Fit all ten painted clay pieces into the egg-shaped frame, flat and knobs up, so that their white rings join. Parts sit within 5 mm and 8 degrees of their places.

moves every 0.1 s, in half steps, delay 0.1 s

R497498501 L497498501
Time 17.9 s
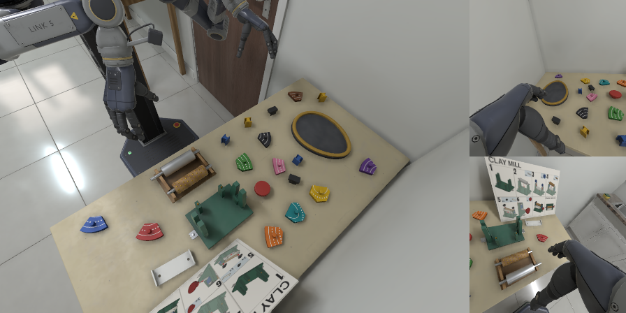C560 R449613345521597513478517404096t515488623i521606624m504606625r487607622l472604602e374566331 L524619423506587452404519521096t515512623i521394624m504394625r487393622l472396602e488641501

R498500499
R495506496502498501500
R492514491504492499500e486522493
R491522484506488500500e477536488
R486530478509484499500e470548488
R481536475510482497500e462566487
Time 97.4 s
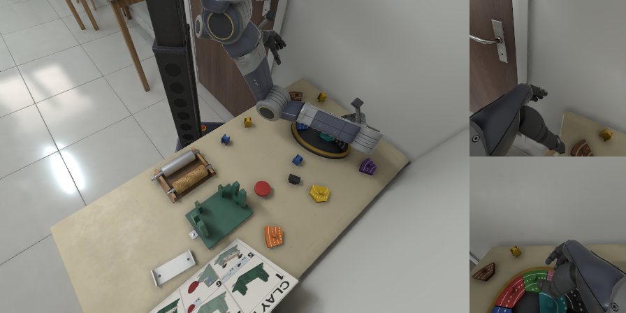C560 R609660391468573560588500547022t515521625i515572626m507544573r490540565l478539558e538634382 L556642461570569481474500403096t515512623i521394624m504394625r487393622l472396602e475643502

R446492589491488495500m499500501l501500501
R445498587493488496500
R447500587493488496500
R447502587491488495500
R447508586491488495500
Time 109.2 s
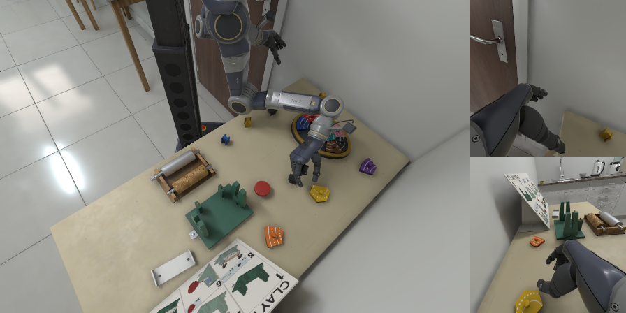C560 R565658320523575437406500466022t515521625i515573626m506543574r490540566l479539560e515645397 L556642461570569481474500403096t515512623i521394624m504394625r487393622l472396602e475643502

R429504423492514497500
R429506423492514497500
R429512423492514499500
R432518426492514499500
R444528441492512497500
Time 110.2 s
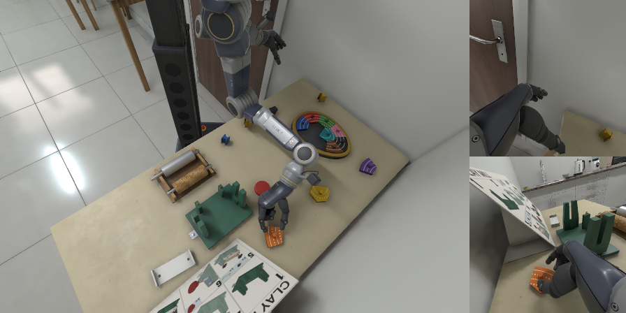C560 R538668288512567427401500485022t515521625i515573626m506543574r490540566l479539560e514645392 L556642461570569481474500403096t515512623i521394624m504394625r487393622l472396602e475643502

hold
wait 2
R501508492t499505500i500494500
R504518482i500493500
R503520484t500505500i500493500
R501516490t500505500i500493500
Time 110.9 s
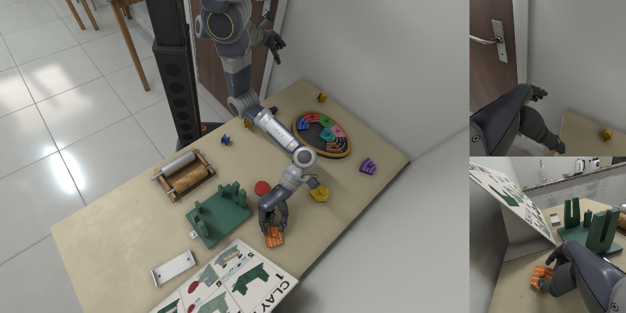C560 R538670286512567427401500485017t515524625i515569626m506543574r490540566l479539560e516645391 L556642461570569481474500403096t515512623i521394624m504394625r487393622l472396602e475643502

R499508496t500505500i500493500
Rt500505500i501493500
Rt500505500i501492500
Rt500505500i501493500
Rt500505500i501494500
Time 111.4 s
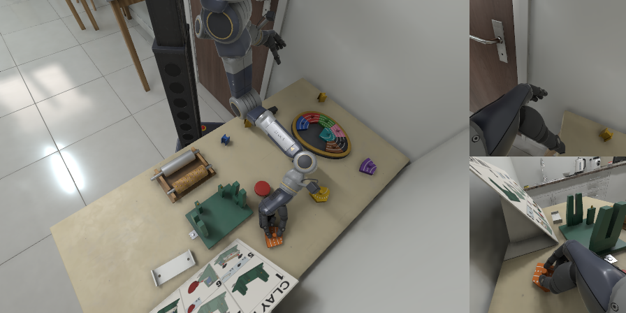C560 R539673284512567427401500485005t516531625i516559626m506543574r490540566l479539560e517645390 L556642461570569481474500403096t515512623i521394624m504394625r487393622l472396602e475643502

Rt500503499i501494498l500500499
Rt499503499m500500498r500500498l500500498
Rm500500497
Rr500500497l501500498
Rt499504499m500500498
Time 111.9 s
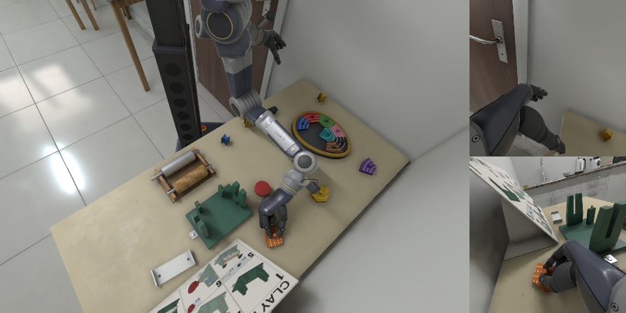C560 R539673285512567427401500485004t516531625i516557626m506543573r490540565l478539558e517645391 L556642461570569481474500403096t515512623i521394624m504394625r487393622l472396602e475643502

hold
R499486504
R502470507500498500500
R511450523498492499500
R522438541497486501500
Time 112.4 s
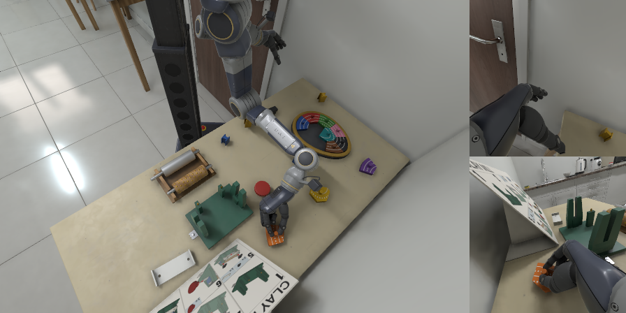C560 R540668286513567427401500483004t515531625i516557626m506543571r491540563l479539557e517645391 L556642461570569481474500403096t515512623i521394624m504394625r487393622l472396602e475643502

R534448562499480502500
R542462576500476500500
R545476583500472500500
R549486585500470500500
R549492585500472500500
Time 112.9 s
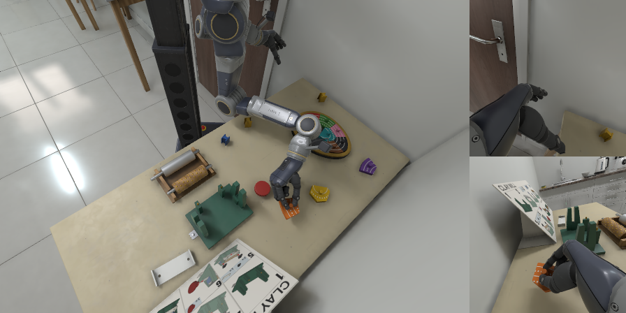C560 R551658305528567431408499462004t515531625i516557626m506543571r491540563l479539557e504647395 L556642461570569481474500403096t515512623i521394624m504394625r487393622l472396602e475643502

R549494585500472500500
R549498585501470498500
R550500587501470498500
R550500587500472500500
R549500585500472500500
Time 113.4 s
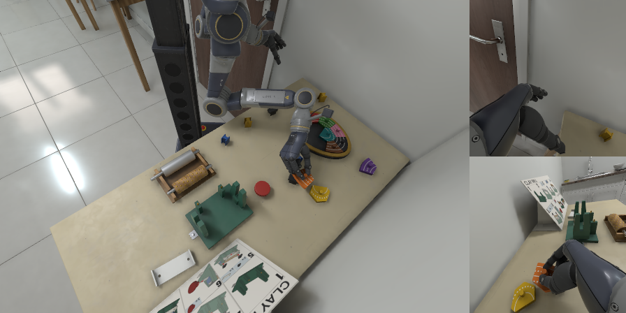C560 R566657330547567442422500437004t515531625i516557626m506543571r491540563l479539557e492647394 L556642461570569481474500403096t515512623i521394624m504394625r487393622l472396602e475643502

R550500583500470500500
R550502583500470500500t501504499i500496499m500500499l500500499
R550506583500472500500
R550508583502472501500
R545512577502472501500
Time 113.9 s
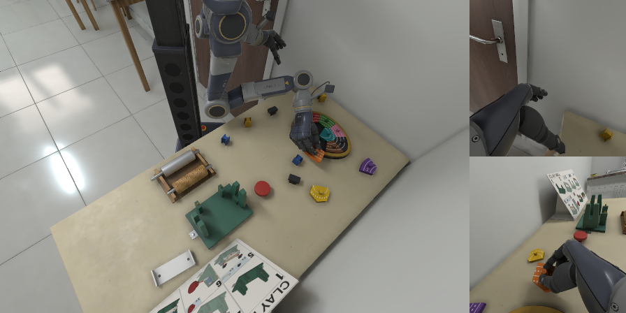C560 R580658354560567456442500419004t516532625i516557626m506543570r491540563l479540556e491646392 L556642461570569481474500403096t515512623i521394624m504394625r487393622l472396602e475643502

R540518569500476500500
R532522553501482498500
R521526537501486498500
R510524520
R502516507500496500500
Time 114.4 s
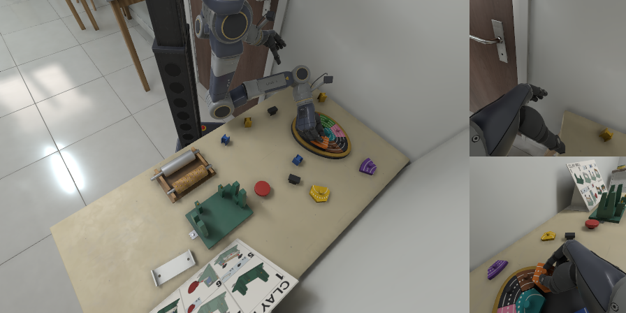C560 R589664370567567468458500409004t516532625i516557626m506543570r491540563l479539556e493647392 L556642461570569481474500403096t515512623i521394624m504394625r487393622l472396602e475643502

R499508502
hold
hold
hold
R498498499500498500500
R501496498500496500500
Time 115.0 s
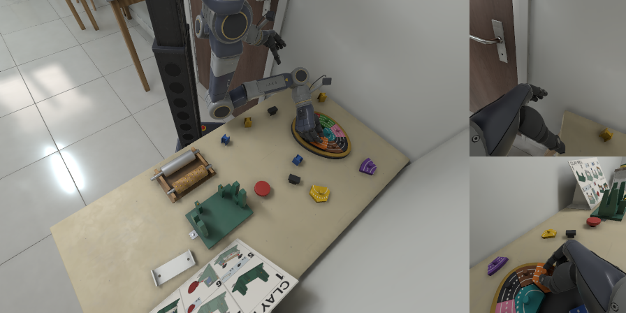C560 R590666370568567469459500409004t516532625i516557626m506543570r491540563l479539556e493647391 L556642461570569481474500403096t515512623i521394624m504394625r487393622l472396602e475643502

R501498498
R498502499
R497508501
R497510501
R497512501
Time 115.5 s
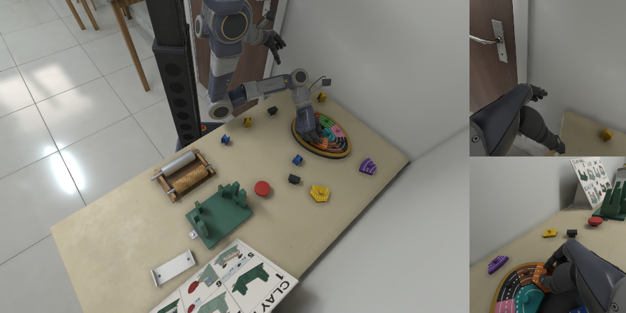C560 R590667370568567470460500408004t516532625i516557626m506543570r491540563l479539556e492647391 L556642461570569481474500403096t515512623i521394624m504394625r487393622l472396602e475643502

R498512499
R498508499
R498506499500498500500
hold
hold
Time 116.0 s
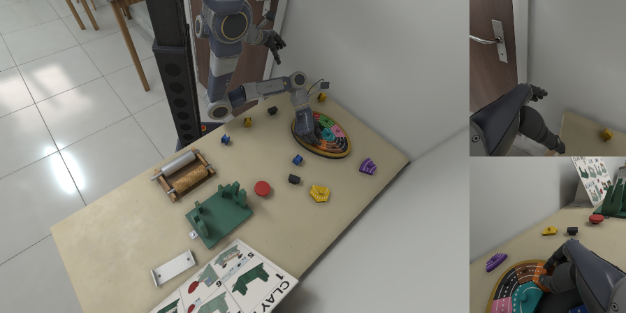C560 R590670370568567471461500408004t516532625i516557626m506543570r491540563l479539556e492646391 L556642461570569481474500403096t515512623i521394624m504394625r487393622l472396602e475643502

hold
Rt500502499i500498499
R498496499t501500500i500499500
R498494499t500498500i500502500
R499492502t500497500i500503500
R500482500t500496500i500504500
R506470496500498500500t500493500i499510500m500500501r500500501l500500501
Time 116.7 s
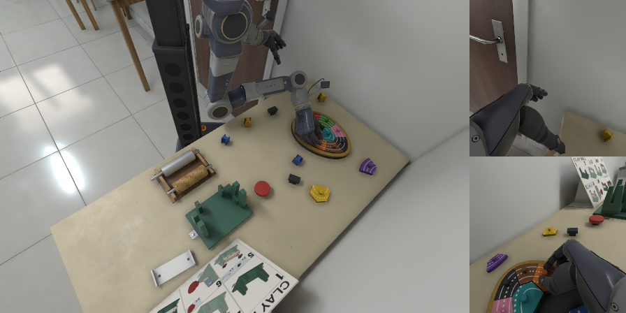C560 R590668370568567471461500408007t516529625i516559626m506543570r491540563l479539556e492646391 L556642461570569481474500403096t515512623i521394624m504394625r487393622l472396602e475643502

R525460481500492500500t499489499i499514499m500500502r500500502l500500502
R549458468501484498500t499494500m500500502
R567470458501478498500m500500502r500500502l500500502
R579486449500474500500t500501500i500502500m500500502
R583496444500474500500m500500502
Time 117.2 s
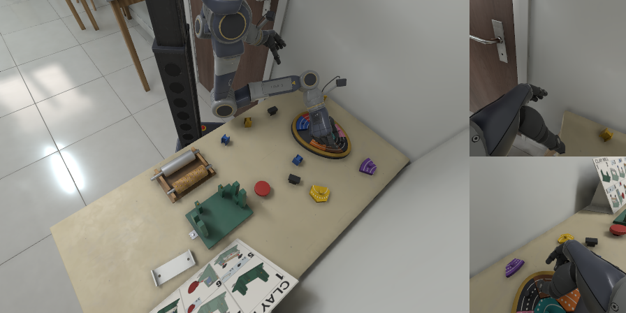C560 R603660362572567481474500404023t515520625i515573625m506543572r491540565l479539559e497647394 L556642461570569481474500403096t515512623i521394624m504394625r487393622l472396602e475643502

R582500446500474500500
R581506448500474500500
R576512450499476497500i500499500
R560522459499480497500
R539532471500486500500
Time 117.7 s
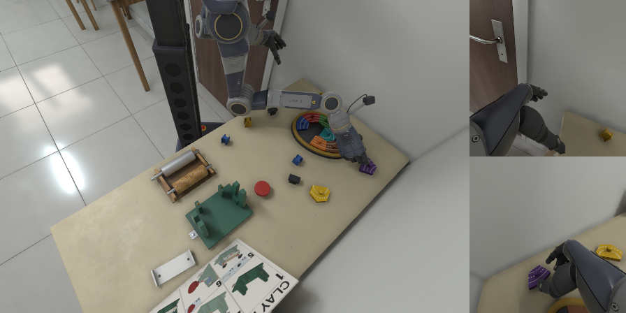C560 R626662349574567498497500400022t515521624i515573625m506543574r491540565l479539559e513646396 L556642461570569481474500403096t515512623i521394624m504394625r487393622l472396602e475643502

R520530486500492500500
R506522496
R499510502
hold
R499500502
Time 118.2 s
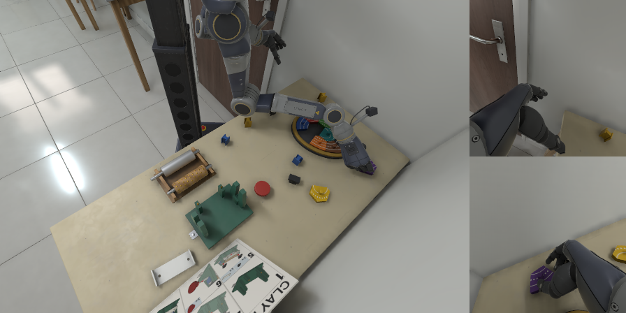C560 R630668346574567502502500400022t515521624i515573625m506543574r491540565l479539559e517645395 L556642461570569481474500403096t515512623i521394624m504394625r487393622l472396602e475643502

hold
R500500500t500504500i500496500
R508510501t500505500i500495500
R516518501501500498500i500495500
R516520501t500504500i500495500
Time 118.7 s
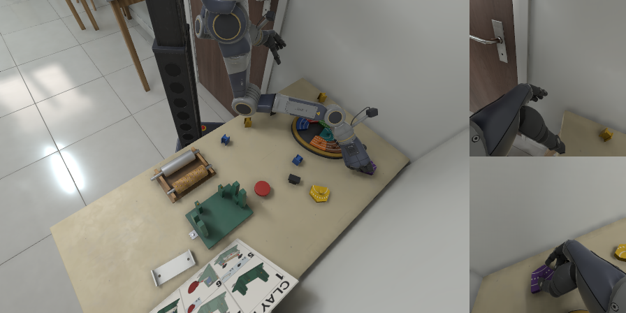C560 R632670346574567502502500400017t515525624i515569626m506543574r491540565l479539559e518644395 L556642461570569481474500403096t515512623i521394624m504394625r487393622l472396602e475643502

R512516502t500504500i500495500
R504510501i500495500
R499504502t499504500i500494500
R497500501t499504500i500494500
Rt499504500i500494500
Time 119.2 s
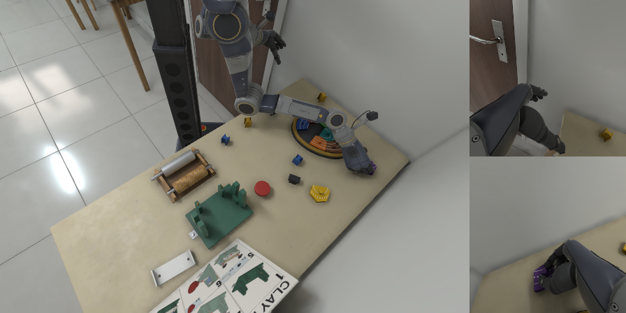C560 R634673346575567502502500400008t516530624i516562626m506543574r491540565l479539559e520644395 L556642461570569481474500403096t515512623i521394624m504394625r487393622l472396602e475643502

Rt499505500i500494500
Rt499505500i501494500
Rt500503499i501496499
Ri501496498m500500498r499500499l500500499
Rr499500498l500500498
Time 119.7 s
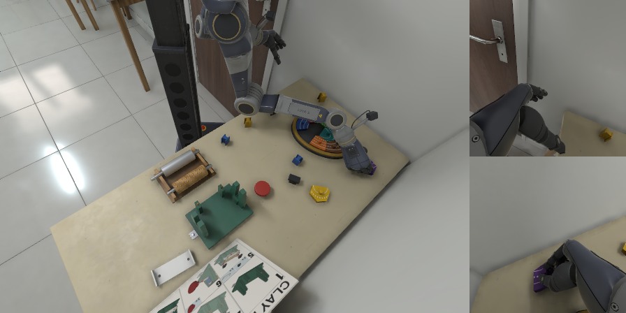C560 R634673346575567502502500400004t516532625i516557626m506543574r491540565l479539559e520644395 L556642461570569481474500403096t515512623i521394624m504394625r487393622l472396602e475643502

Rt499503499m500500497
R497496501i500497499r500501498
R497486501
R495470502500496500500
R482450511500488500500
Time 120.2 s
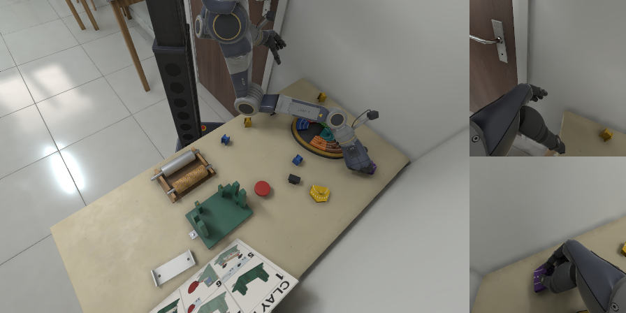C560 R634671346574567502503500400004t515532624i516557626m506544571r490541563l478539557e520644395 L556642461570569481474500403096t515512623i521394624m504394625r487393622l472396602e475643502

R466438518500478500500
R454448522500470500500
R449466527500466500500
R448480529500464500500
R450488529501464498500
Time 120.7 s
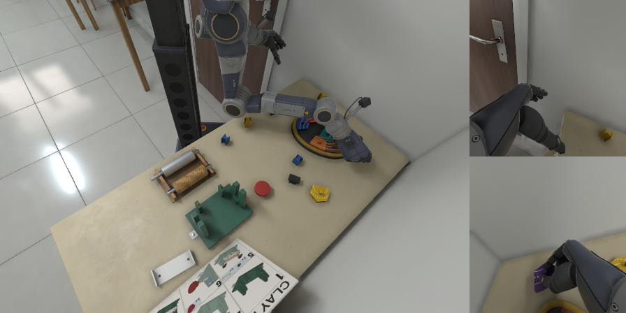C560 R623659353571567521527501404004t515532624i516557626m506544571r490541563l478539557e509646394 L556642461570569481474500403096t515512623i521394624m504394625r487393622l472396602e475643502

R450494529501464498500
R448496529498464499500
R448498529500464500500
R448498529500464500500
R450498529500464500500
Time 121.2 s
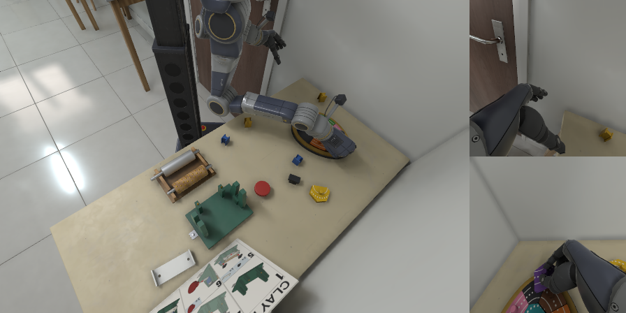C560 R608658361560567543558500418004t515532624i516557626m506544571r490541563l478539557e496647395 L556642461570569481474500403096t515512623i521394624m504394625r487393622l472396602e475643502

R450498529501464498500
R449500531501464498500
R449502531500464500500
R451502532500464500500
R452506530500464500500t501503499m500500499l501500499
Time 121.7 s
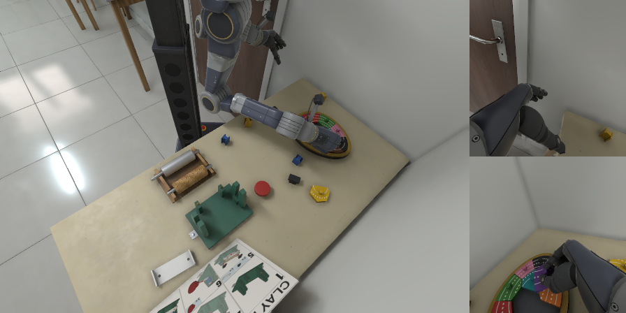C560 R594658370543567561582500443004t515532624i516557626m506544571r490541563l478539557e490646398 L556642461570569481474500403096t515512623i521394624m504394625r487393622l472396602e475643502

R452510528500466500500
R457514526500470500500
R466520520500476500500
R475524517500480500500
R483522511502488501500
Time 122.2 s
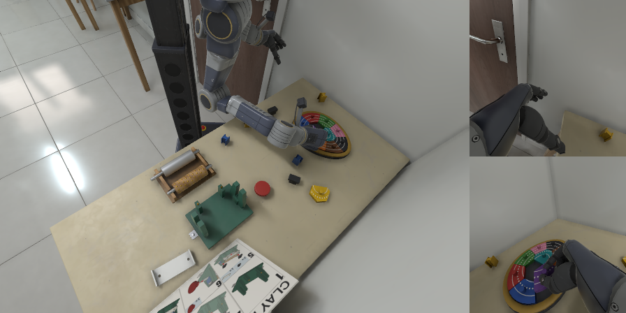C560 R582663376525567570595499467004t516532624i516557626m506544570r490541563l479539556e489646399 L556642461570569481474500403096t515512623i521394624m504394625r487393622l472396602e475643502

R492518504
R497510501
hold
hold
R499498504
R499500504500502500500
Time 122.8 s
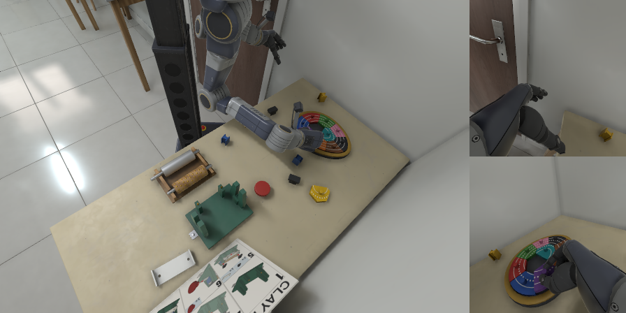C560 R580666377522566571596500471004t516532624i516557626m506544570r490541563l479539556e489646399 L556642461570569481474500403096t515512623i521394624m504394625r487393622l472396602e475643502

hold
R499502502
R499506502
R499512502
R500512500
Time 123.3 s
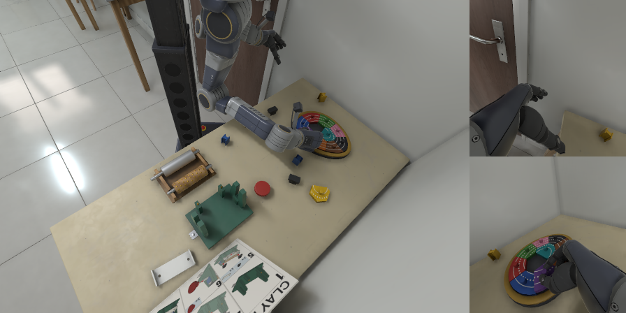C560 R580667378523566571595500470004t516532624i516557626m506544570r490541563l479539556e488646399 L556642461570569481474500403096t515512623i521394624m504394625r487393622l472396602e475643502

R498510499
R497508501498500499500
R497506501
hold
R497500501
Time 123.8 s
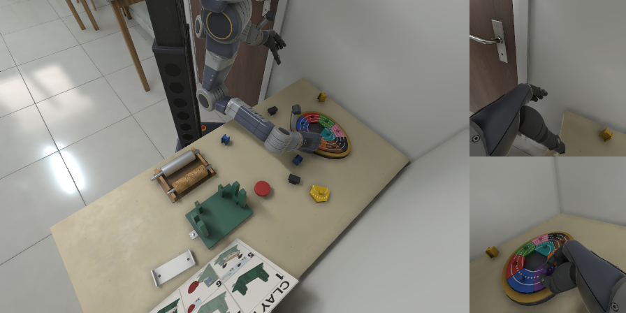C560 R580670378523567571595500470004t516532624i516557626m506544570r490541563l479539556e487646400 L556642461570569481474500403096t515512623i521394624m504394625r487393622l472396602e475643502

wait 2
Rt500502500i500499500
R499498502t499500500i500499500
R499494502t500498500i500502500
R500490500t500497500i500503500
R499480497500498500500t501496500i500504500
R499470489t500492500i499510500m500500501r500500501l500500501
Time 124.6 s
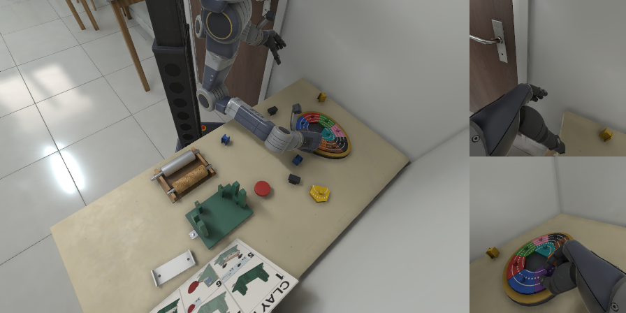C560 R580668378522567571595500470007t516530624i516560626m506544570r490541563l479539556e487646400 L556642461570569481474500403096t515512623i521394624m504394625r487393622l472396602e475643502

R500458462496494501500t499491500i499513500m500500502r500500502l500500502
R502454433490490503500t499494500
R505468413490486505500i500505500m500500502r500500502l500500502
R505482400489484502500m500500502
R504490396489484502500r500499501
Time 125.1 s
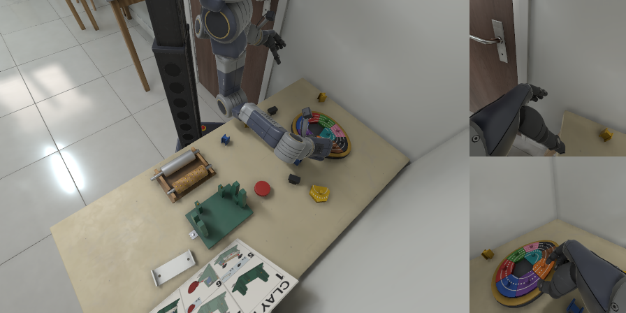C560 R581659361515572568598500478022t515521624i515572626m506544573r490541565l479539559e505647393 L556642461570569481474500403096t515512623i521394624m504394625r487393622l472396602e475643502

R504496396486484504500
R504498396487484502500m500500501
R503500398487484502500
R503504399485484501500
R503510404485486501500
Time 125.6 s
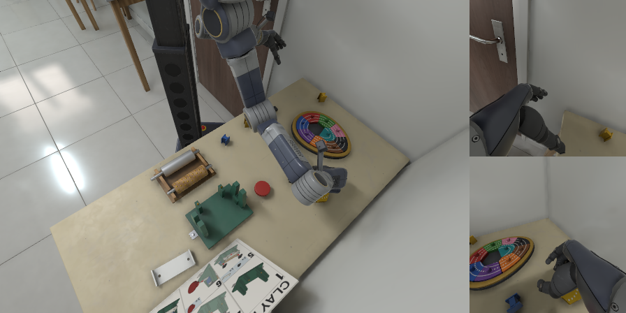C560 R583659331504579561600500494022t515521624i515572626m506543574r490540566l479539559e527637371 L556642461570569481474500403096t515512623i521394624m504394625r487393622l472396602e475643502

R502522420487490500500
R500530443492492499500
R500528470494496500500
R499520489496498501500
R500510500
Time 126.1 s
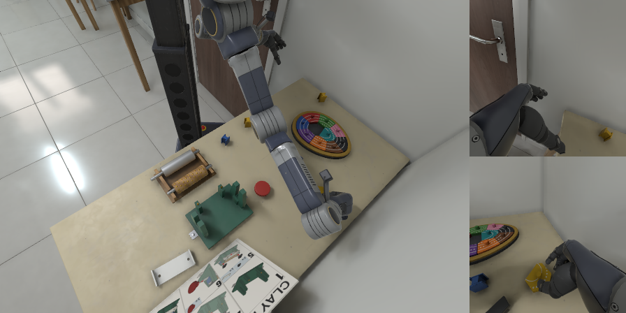C560 R584666314498584555600500503022t515521624i515572626m506543574r490540566l479539559e531627354 L556642461570569481474500403096t515512623i521394624m504394625r487393622l472396602e475643502

R499502502
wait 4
R499498504
hold
hold
hold
R500508513t500505500i500493500
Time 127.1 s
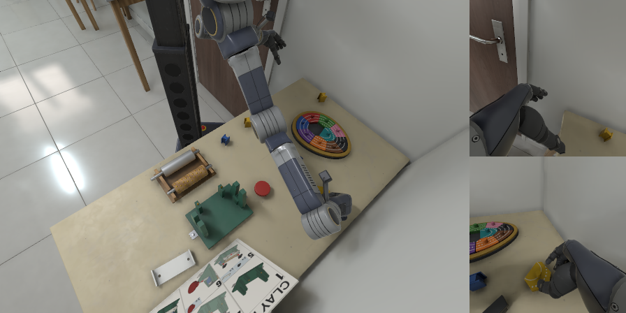C560 R584667314498584554600500503022t515521624i515572626m506543574r490540566l479539559e531627353 L556642461570569481474500403096t515512623i521394624m504394625r487393622l472396602e475643502

R499518521
R498520518t500505500i500493500
R499516515t499505500i500493500
R499510508i500493500
Rt500504500i501492500
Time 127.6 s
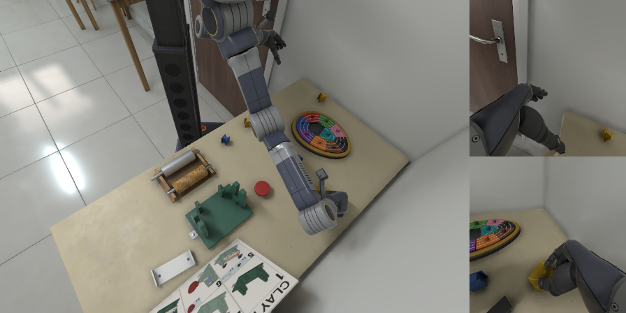C560 R584672318498584554600500503013t515527624i515564626m506543574r490540566l479539559e530629357 L556642461570569481474500403096t515512623i521394624m504394625r487393622l472396602e475643502

R497500501t500505500i501492499
Rt500505500i501493500
Rt500505500i500498500
Rt500503499i501495498
Ri501494498m500500498r500500499l500500499
